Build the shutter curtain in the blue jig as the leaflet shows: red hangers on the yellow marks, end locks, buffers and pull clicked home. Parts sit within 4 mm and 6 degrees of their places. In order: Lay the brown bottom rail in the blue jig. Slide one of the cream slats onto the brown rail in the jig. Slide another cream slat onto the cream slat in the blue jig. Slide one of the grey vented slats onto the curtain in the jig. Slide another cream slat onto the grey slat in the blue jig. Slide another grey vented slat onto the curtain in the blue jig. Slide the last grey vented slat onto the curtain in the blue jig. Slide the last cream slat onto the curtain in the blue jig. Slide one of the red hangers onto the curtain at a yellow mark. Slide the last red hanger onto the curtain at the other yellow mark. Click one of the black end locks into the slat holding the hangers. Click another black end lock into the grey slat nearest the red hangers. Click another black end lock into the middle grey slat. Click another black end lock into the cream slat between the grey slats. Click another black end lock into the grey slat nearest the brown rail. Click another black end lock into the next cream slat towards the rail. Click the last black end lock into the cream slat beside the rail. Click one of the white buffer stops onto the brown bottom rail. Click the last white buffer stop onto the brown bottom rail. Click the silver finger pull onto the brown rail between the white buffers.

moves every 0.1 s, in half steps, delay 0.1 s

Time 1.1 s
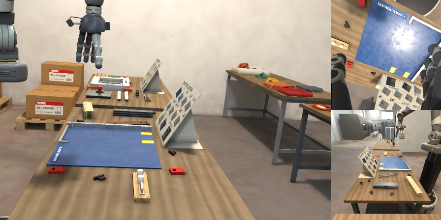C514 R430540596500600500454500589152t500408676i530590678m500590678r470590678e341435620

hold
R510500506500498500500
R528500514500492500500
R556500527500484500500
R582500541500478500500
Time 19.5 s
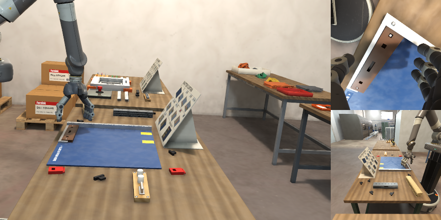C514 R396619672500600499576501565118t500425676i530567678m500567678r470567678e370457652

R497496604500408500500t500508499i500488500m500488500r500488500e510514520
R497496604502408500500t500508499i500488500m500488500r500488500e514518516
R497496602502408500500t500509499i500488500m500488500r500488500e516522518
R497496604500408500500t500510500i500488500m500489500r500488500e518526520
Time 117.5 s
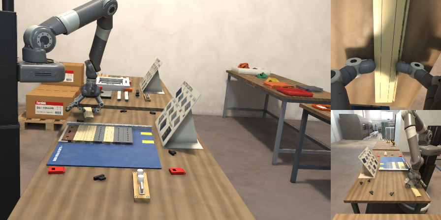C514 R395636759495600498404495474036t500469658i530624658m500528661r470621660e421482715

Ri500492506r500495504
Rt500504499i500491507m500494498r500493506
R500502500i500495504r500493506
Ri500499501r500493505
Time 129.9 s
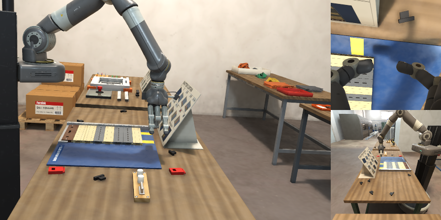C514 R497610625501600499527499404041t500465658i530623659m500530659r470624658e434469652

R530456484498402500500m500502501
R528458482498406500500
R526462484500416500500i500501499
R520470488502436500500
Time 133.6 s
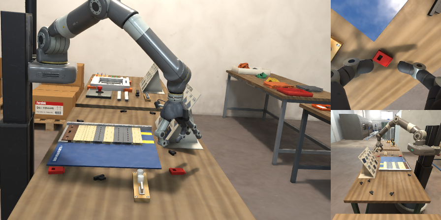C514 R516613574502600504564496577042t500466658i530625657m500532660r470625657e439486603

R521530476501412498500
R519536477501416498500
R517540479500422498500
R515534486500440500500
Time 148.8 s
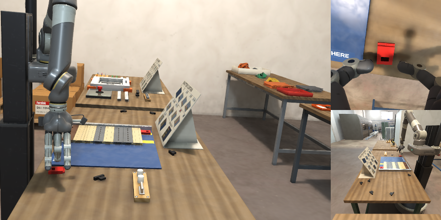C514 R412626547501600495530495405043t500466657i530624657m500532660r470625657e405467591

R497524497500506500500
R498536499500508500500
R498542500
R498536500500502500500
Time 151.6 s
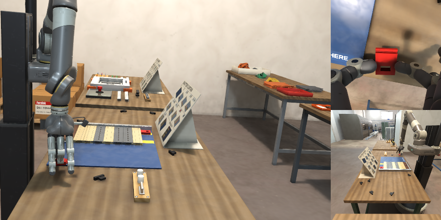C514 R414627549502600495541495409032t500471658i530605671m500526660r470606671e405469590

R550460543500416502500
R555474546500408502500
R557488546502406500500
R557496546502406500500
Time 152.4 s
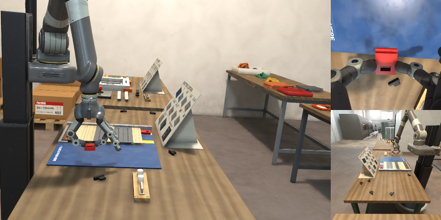C514 R439619569505600501596495526032t500471658i530605671m500526660r470606671e404460597

R557502546500408500500
R558502549500408500500
R558508549500408500500
R557518546500410500500
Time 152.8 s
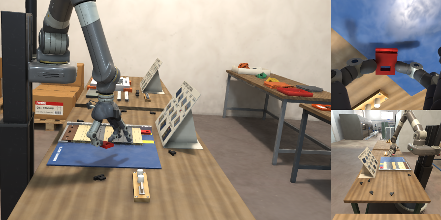C514 R451619580502600504554496584032t500471658i530605671m500526660r470606671e407463597

R551530541502418500500
R544538534502430500500
R529540526500452498500
R516540515500474498500
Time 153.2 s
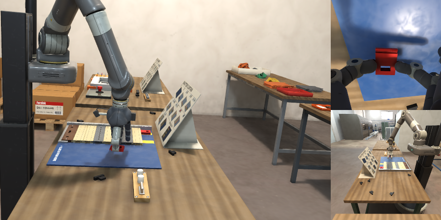C514 R462627588499600505497495600032t500471658i530605671m500526660r470606671e414470594

R506536507500490498500
R500530500
R500516500500500500500
R500504500
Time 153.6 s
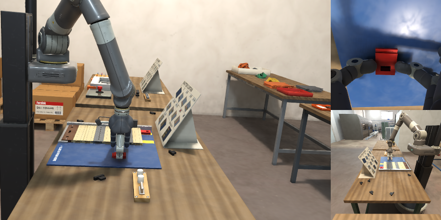C514 R463634589500600505489495599032t500471658i530605671m500526660r470606671e419476592

R500500500
hold
Rm500497499
Rt500501500m500499500
R500502500t500499500m500501500
Rt500497500m500502500
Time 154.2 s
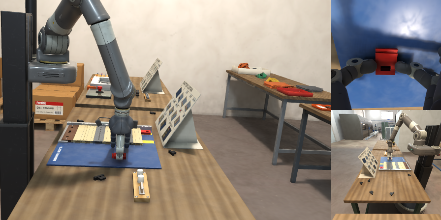C514 R463634589499600505489495599032t500471658i530605671m500527660r470606671e420477592

R500500500500498500500t500496500m500504500
Rt500496500i500504497m500504500r500504497
Rt500497500i500512492r500511492
Ri500514490r500514490
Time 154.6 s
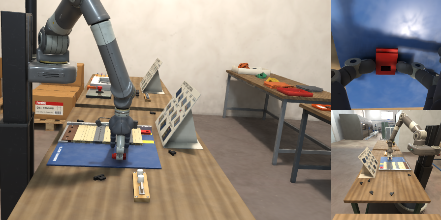C514 R463635589499600505488495599038t500468658i530606670m500530660r470607670e420477592

Ri500512491r500512491
R500498500i500508494r500508493
R500482500i500505496r500505496
R498464500500502500500i500503498
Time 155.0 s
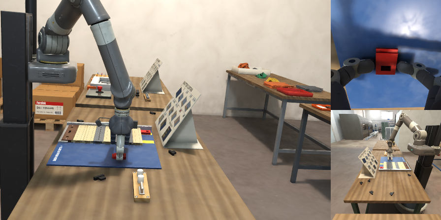C514 R463634589499600505488495599041t500467658i530622659m500531660r470621660e420477592

R498460500500510500500r500502499
R500464502500524500500i500502498
R502474500500548500500
R500482500500572500500
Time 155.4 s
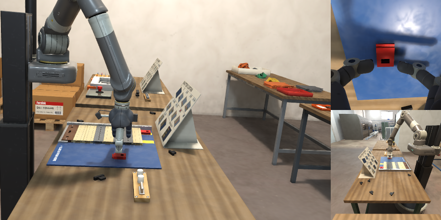C514 R463626589500600505497495600041t500466658i530624658m500531660r470625657e416471595

R500486500500586500500
R500486500500592500500
R498490500500594500500r500501499
R500492500500594500500
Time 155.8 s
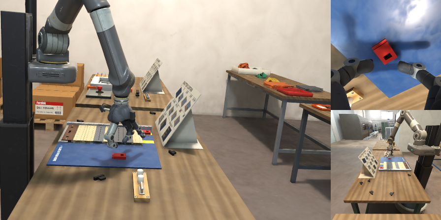C514 R463623589503600504558495582041t500466658i530625657m500531660r470624658e418466601

R500494502500594500500
R500494502500594500500
R499496502500594500500r500502498
R500498500500594500500
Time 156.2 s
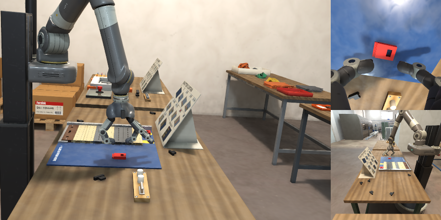C514 R463621589505600501598495521041t500466658i530625657m500531660r470623658e424463609

R500500500500594500500
R500502500500594500500
R500504500500594500500
R500506502500594500500
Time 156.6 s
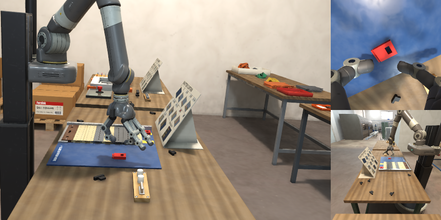C514 R463621589504600498586495448041t500466658i530625657m500531660r470623659e430462618

R500508502500590500500
R500510500500584500500
R500508500498564500500
R500506500498542500500
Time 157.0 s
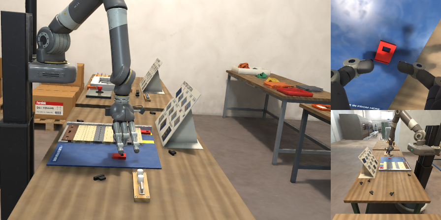C514 R463623589502600496531495405041t500466658i530625657m500531660r470623659e437464625

R500502500500520500500
R500500500
hold
hold
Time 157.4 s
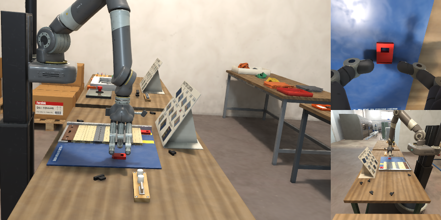C514 R463624589501600495511495401041t500466658i530625657m500531660r470623659e440465628

R500514502
R500528500500500500500
R500538500
R500542502
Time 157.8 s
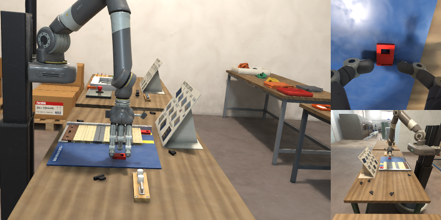C514 R463627589501600495511495401041t500466658i530625657m500531660r470623659e441468627

R500534500
R500522500
R500512500
hold
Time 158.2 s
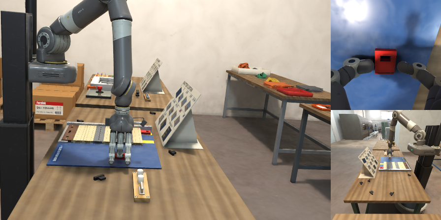C514 R463634589500600495511495401041t500466658i530625657m500531660r470623659e444473623

hold
R500498500
Rt500505500m500496500r500502498
Rt500512500m500488500
Rt500502499i500498502m500497499r500501499
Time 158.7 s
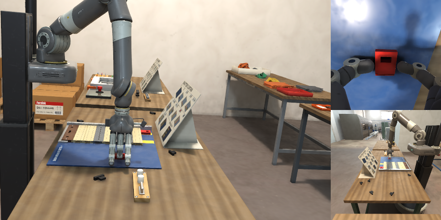C514 R463635589501600495511495401040t500467658i530625657m500530660r470623659e444473622

Rt500499500i500499500m500499500r500502498
Rt500500499i500498502m500496498r500501499
R500500500t500501499i500494505r500498502
Rt500502499i500492506m500496499r500496503
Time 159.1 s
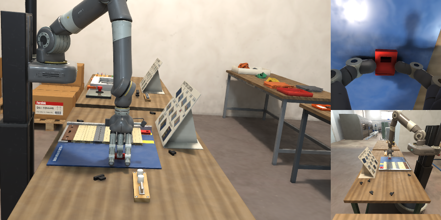C514 R463635589501600495511495401033t500470658i530623658m500526660r470621660e444473623

Ri500492506r500496503
Rt500503499i500492506m500496499r500497502
Ri500492505
Ri500492505r500501499
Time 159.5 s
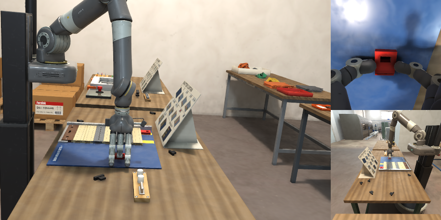C514 R463635589501600495511495401032t500470658i530614665m500526660r470613667e444473623

hold
hold
hold
hold
R500488500
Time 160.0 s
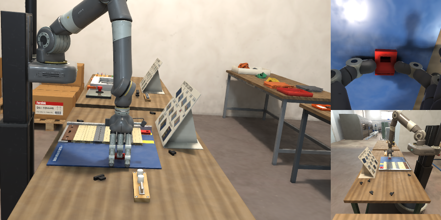C514 R463635589501600495511495401032t500470658i530607670m500526660r470609669e444473623

R500472502i500499501
R509454512
R521440526
R533444539
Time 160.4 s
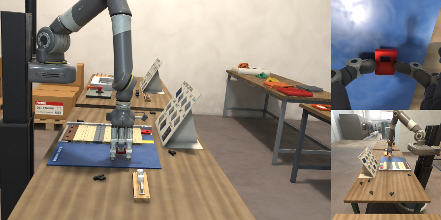C514 R465627591501600495511495401032t500470658i530606671m500526660r470609669e442469626

R544456553
R556476566
R565492578
R568504582
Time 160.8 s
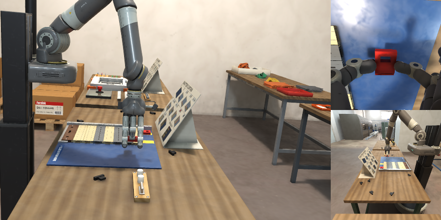C514 R476619604501600495511495401032t500470658i530606671m500526660r470609669e442463641

R567512578
R556530566
R542548551500498500500
R525558535
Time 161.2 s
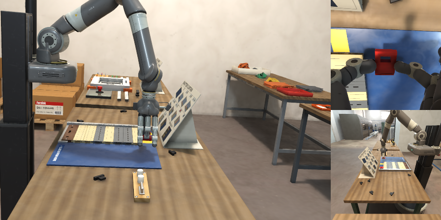C514 R489624620500600495511495401032t500470658i530606671m500526660r470609669e449468655

R512556524
R503538520
R498520515
R496508509
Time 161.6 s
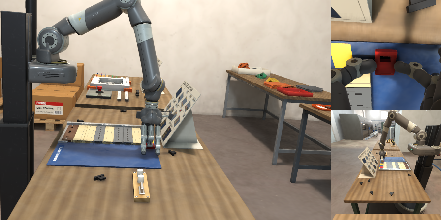C514 R492634626500600495512495401032t500470658i530606671m500526660r470609669e455477658

hold
hold
hold
R500500506
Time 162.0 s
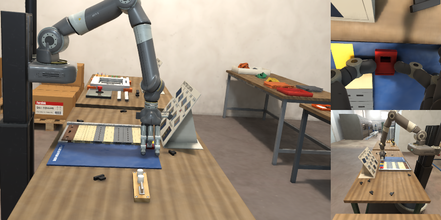C514 R491635626501600495512495401032t500470658i530606671m500526660r470609669e456478658

R500500515
R499500519
R498500517
R498500509
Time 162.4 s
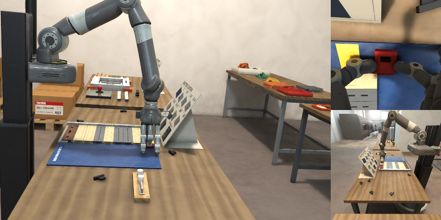C514 R491635630501600495512495401032t500470658i530606671m500526660r470609669e455477660

hold
R500500500
hold
R500500502
R499500513
R498500525500498500500
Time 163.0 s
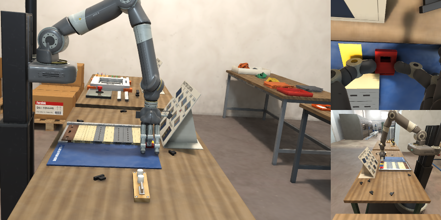C514 R491635630501600495512495401032t500470658i530606671m500526660r470609669e455477660

R496500532
R495500536
R497500544
R496500550
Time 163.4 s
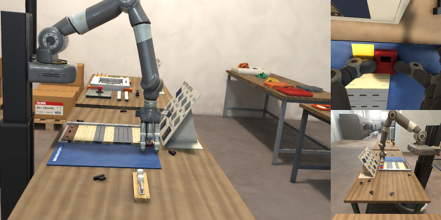C514 R490635637501600495513495401032t500470658i530606671m500526660r470609669e455476665

R496500542
R497500530
hold
R499502504
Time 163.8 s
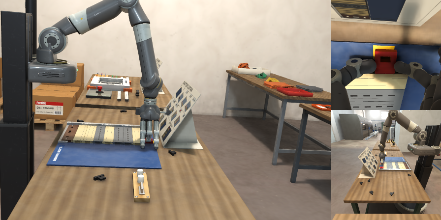C514 R489635646501600495513495401032t500470658i530606671m500526660r470609669e454476671

hold
R500500500
Rt500502499m500497499r500503498
R500502500t500501500m500499500r500501499
R500502502t500499500m500501500r500501500
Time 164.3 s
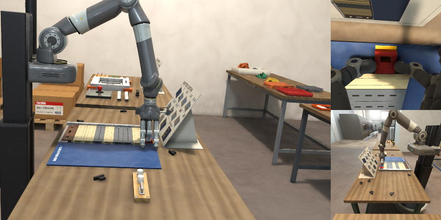C514 R489635647501600495513495401032t500470658i530606671m500526660r470609669e454476672

Rt500497500m500502500
R500498502t500496500m500504500r500501499
R500482500t500495500m500505500r500499501
R498462500t500497500i500505497m500504500r500503498
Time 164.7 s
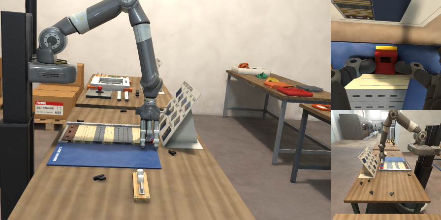C514 R489635647501600495513495401036t500468658i530606671m500528660r470609669e454476672

R492444508500498500500i500512492m500503500r500510493
R484436517500496502500i500514490
R473448532500492502500i500512491r500510492
R463468542499490502500i500508494r500507494
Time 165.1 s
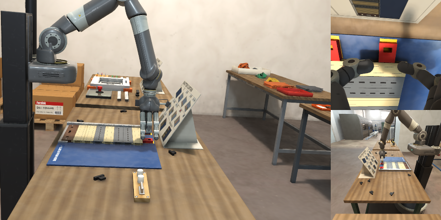C514 R488623649501600495514495401043t500466658i530616664m500532660r470616664e447467675

R449488560499488504500i500504496r500505495
R442498572500484506500i500502498r500503497
R451502560499486504500i500503497
R467502539499492502500i500503497
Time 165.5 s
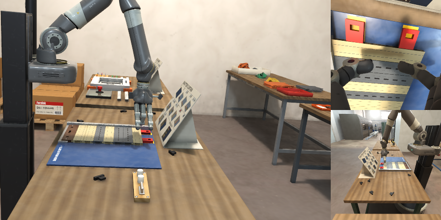C514 R477619662499600495524495403043t500465658i530621661m500532660r470623658e439461683

R484502518500496502500i500505496r500501499
R495500505
Ri500504496
Ri500501499
